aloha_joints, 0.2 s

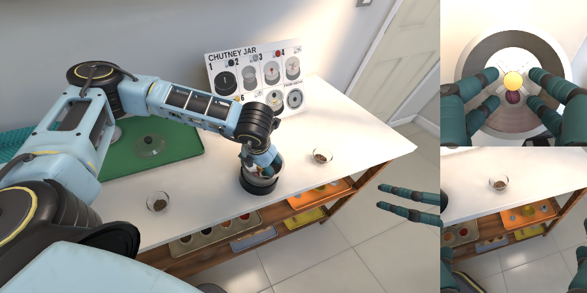R joints 17 59 -10 130 -115 66 -82, 501 -201 185, 63 44 -64, 57 -82 0, 112, tips 19 -79 123, 19 79 123, -19 79 123, -19 -79 123. L joints 91 48 -98 122 -114 75 -20, 470 125 95, 37 -5 -93, -14 -99 0, 31, tips 19 23 131, 19 -23 131, -19 -24 131, -19 24 131. Torso joints 689. Base. Head 32 48. Camera 120 42 547, 56 36 -74, 54 -84 0
[1.591, 0.832, -1.715, 2.122, -1.993, 1.304, -0.351, 0.27, 0.019, 0.023, 0.131, 0.019, -0.023, 0.131, -0.019, -0.024, 0.131, -0.019, 0.024, 0.131, 0.295, 1.032, -0.175, 2.271, -2.013, 1.146, -1.426, 1.00, 0.019, -0.079, 0.123, 0.019, 0.079, 0.123, -0.019, 0.079, 0.123, -0.019, -0.079, 0.123, 0.689, 0.000, 0.000, 0.000, 0.566, 0.838]

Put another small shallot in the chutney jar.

[1.664, 0.908, -1.653, 2.177, -1.904, 1.384, -0.345, 0.38, 0.019, 0.029, 0.131, 0.019, -0.029, 0.131, -0.019, -0.030, 0.131, -0.019, 0.030, 0.131, 0.295, 1.033, -0.175, 2.273, -2.013, 1.147, -1.425, 1.00, 0.019, -0.079, 0.123, 0.019, 0.079, 0.123, -0.019, 0.079, 0.122, -0.019, -0.079, 0.123, 0.689, 0.000, 0.000, 0.000, 0.563, 0.836]
